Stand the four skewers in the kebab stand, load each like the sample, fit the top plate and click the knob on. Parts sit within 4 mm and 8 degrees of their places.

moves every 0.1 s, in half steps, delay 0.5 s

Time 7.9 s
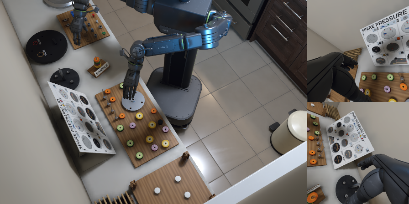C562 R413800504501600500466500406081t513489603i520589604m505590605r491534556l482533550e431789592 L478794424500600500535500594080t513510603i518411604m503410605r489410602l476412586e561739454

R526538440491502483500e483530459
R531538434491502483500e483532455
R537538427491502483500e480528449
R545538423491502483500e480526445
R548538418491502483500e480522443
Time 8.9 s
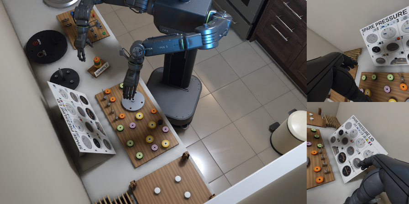C562 R421813484520597490462499408081t513489603i520589604m505590605r491534556l482533550e425800579 L478794424500600500535500594080t513510603i518411604m503410605r489410602l476412586e561739454

R550528438498502494500e484488443
R544528445498502496500e484480449
R537528453500504498500e485474457
R529528462500506500500e487470461
R522528468500506502500e488466469
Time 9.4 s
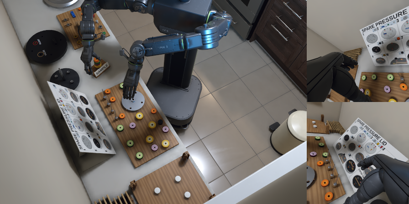C562 R432820469528595487461499408081t513489603i520589604m505590605r491534556l482533550e421800567 L478794424500600500535500594080t513510603i518411604m503410605r489410602l476412586e561739454

R516528477500508502500e490468475
R509526483502508502500e492472476
R501526488502508502500e493472484
R497524492502508504500e495476484
R494522496500510504500e495474490
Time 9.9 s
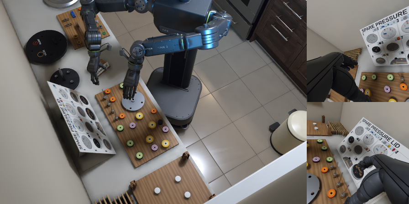C562 R439826459530595487459500409081t513489603i520589604m505590605r491534556l482533550e419795558 L478794424500600500535500594080t513510603i518411604m503410605r489410602l476412586e561739454

R492520501e496474496
R492516503500508502500e498482496
R490514503502508502500e498486496
R492510505e498486498
R494508502
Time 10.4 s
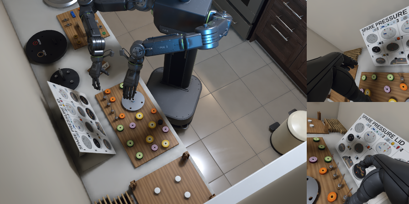C562 R439831455528595486455500411081t513489603i520589604m505590605r491534556l482533550e417790555 L478794424500600500535500594080t513510603i518411604m503410605r489410602l476412586e561739454

R498504502500502502500
R500502502
hold
hold
hold
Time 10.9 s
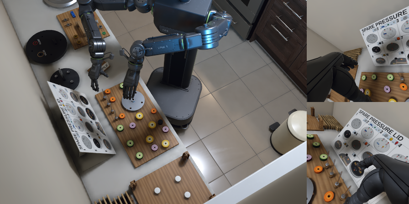C562 R437834455526596486450500413081t513489603i520589604m505590605r491534556l482533550e417786555 L478794424500600500535500594080t513510603i518411604m503410605r489410602l476412586e561739454

hold
hold
R506496502
R506496504
hold
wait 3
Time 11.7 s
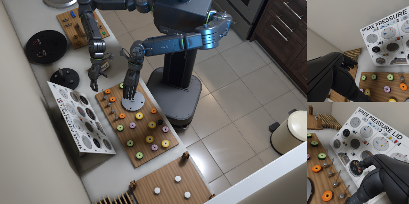C562 R437835455525596485449500414081t513489603i520589604m505590605r491534556l482533550e417786555 L478794424500600500535500594080t513510603i518411604m503410605r489410602l476412586e561739454

R502514500t500505501i500492501m500495500 L516500501
R500532498t500510501i500487501m500489500 L534500498
R498566496t500512501i500487501m500488500 L568502493
R496596494t500513500i500489500m500488500 L599504487
R494618494500502500500t500512500i500489500m500488500 L625506483e613478478
R494626494t500504500i500499500m500495500 L639506480e625480483
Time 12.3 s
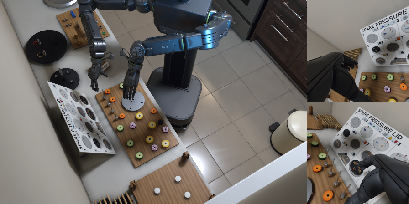C562 R437835456525596485449500414081t513491604i520587605m505589605r491534556l482533550e417786555 L478794424500600500535500594080t513510603i518411604m503410605r489410602l476412586e562739454

R496608496t501516499i500493500m500492499r500500499l501500499 L647508480e632486489
R498582498t500502500i500498500m500498500r501500500l501500500 L649508479e636496492
R500548500498500500500t500501500i500499500m500498500 L649508479e638504496
Rt501522495i499488498m500487498r500500499l500500499 L651508479e639510504
Rt499500500i500499500m500498500r499500500l500501500 L651508481
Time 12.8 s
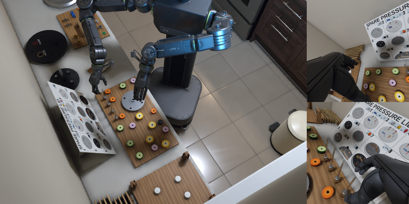C562 R436852454525596486449500414049t513508605i520569606m505570605r491534556l482533550e417792552 L495795421500600500535500594080t513510603i518411604m503410605r489410602l476412586e578735451

R502502502 L651510481
Rl500500501 L649508481
L649510479
L649510479e639568532
Rt501500500 L649510479
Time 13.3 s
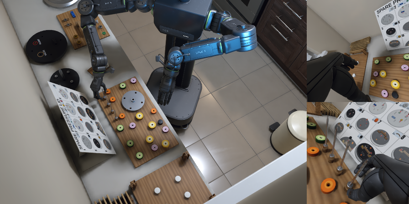C562 R435863454525596485449500414023t513525603i519560605m505560604r492534555l482533550e418796550 L523796417500600500535500594080t513510603i518411604m503410605r489410602l476412586e605735451

L647510480
L639508480
L613508486
R500498502 L584504490
L550504496
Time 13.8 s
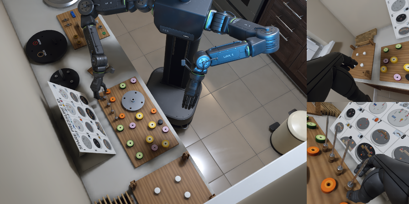C562 R435863454525595485449500414040t512513604i520565606m505566605r491534555l482533550e418796550 L551798413499600500535500594080t513510603i518411604m503410605r489410602l476412586e632746456

hold
L510500501
hold
hold
hold
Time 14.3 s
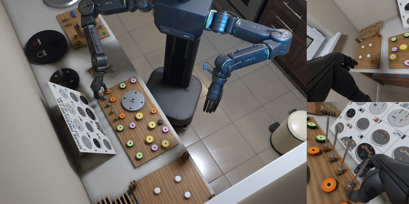C562 R435863454525596485449500414040t513513604i520565606m505566605r491534555l482533550e418796550 L571800410499600500535500594080t513510603i518411604m503410605r489410602l476412586e648758464

hold
hold
R498500502 L500496502
hold
hold
R500498502
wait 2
R506512500t500505500i500494500m500495500
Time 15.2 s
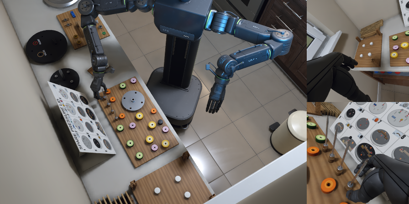C562 R435863454525596485449500414040t513513604i520565606m505566605r491534555l482533550e418796550 L572800410500600500535500594080t513510603i518411604m503410605r489410602l476412586e649758465

R510524497
R510532497t500505500i500494500m500495500 L502500502
R506532500t500504500i500494500m500495500
Rt500504500i500494500m500495500
R502512502t500504500i500493500m500495500
Rt500504500i500493500m500495500
Rt500505500i500493500m500495500
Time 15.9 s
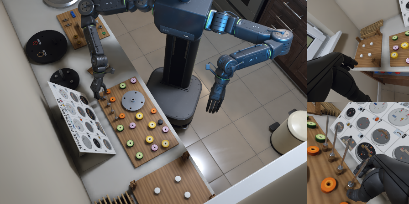C562 R436865453525596485449500414031t513517605i520560606m505561605r491534555l482533550e418797549 L572799410500600500535500594080t513510603i518411604m503410605r489410602l476412586e649758465

Ri500493499m500495500
Rt500505500i500493499m500495500
Rt500505500i500498499m500495500
Rt500501500i499498500m500499500
Rt500507497i498495498m500498498r500500499l500500499
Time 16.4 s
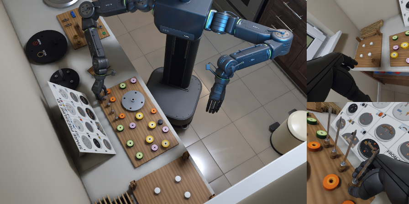C562 R436869453525596485449500414017t513523605i520551606m505554605r491534555l482533550e419799548 L572800410500600500535500594080t513510603i518411604m503410605r489410602l476412586e649759465

Rt501512496i498492497m500496497r500500497l501500498
R500498502t501511497m500496498
R500494502l501500498
R500482502t502511497r500500498l501500498
R498466502i498492497m500495498r500500498
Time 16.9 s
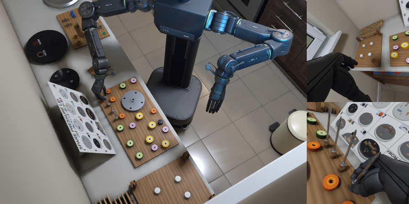C562 R436869453525596485449500414010t513526605i520548606m505549606r491534555l482533550e419799548 L572800410500600500535500594080t513510603i518411604m503410605r489410602l476412586e649759465

R490444505r500500498l500500498
R477428510r500500498l500500498
R449420516500498500500t502510497i499493498m499497499r500500498
R424420525502496500500r500501498l500500498
R400422531
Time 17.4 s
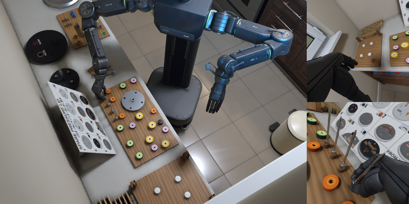C562 R436868453525596485449500414008t512527604i520547606m505549605r491534552l483533547e418798548 L572800410500600500535500594080t513510603i518411604m503410605r489410602l476412586e649759465

R388422534500496500500
R380424537498496500500r500501498l500501499
R378426537498494500500
R382432536t502511496i498492497m500496498
R390440534500496500500t502513496m500495498r500501499l500501499
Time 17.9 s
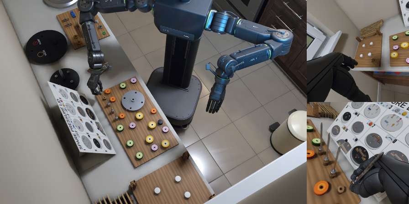C562 R428855456525596486450500414007t513528604i521546606m505549605r492534549l482533545e417790555 L572800410500600500535500594080t513510603i518411604m503410605r489410602l476412586e649759465

R406462531500496502500t503514495i497491496m500494497
R420488526
R420522526500496502500
R412548528m500495498
R400568531500496500500
